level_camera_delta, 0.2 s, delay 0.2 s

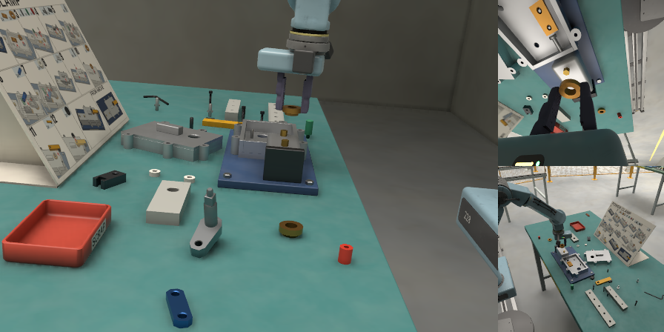R 104 193 931, 0 100 -1, 97 0 -23, 30. Base. Camera 317, 3 31 95, 100 -8 0

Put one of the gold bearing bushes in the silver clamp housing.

R475521593501524499490 B500500500
